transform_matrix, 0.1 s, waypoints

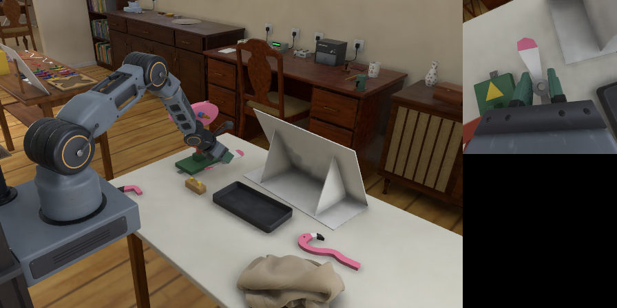R 684 95 851, 70 -14 -70, -19 -98 1, 28. Base. Camera -228 -827 1556, 63 62 -47, 70 -71 1
matrix: 0.687 -0.191 0.701 0.684 -0.129 -0.981 -0.142 0.095 0.715 0.007 -0.699 0.851; gripper: 0.028
base: 0.000 0.000 0.000

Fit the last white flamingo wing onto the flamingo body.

matrix: 0.704 -0.223 0.674 0.684 -0.213 -0.972 -0.098 0.085 0.677 -0.075 -0.732 0.863; gripper: 0.000
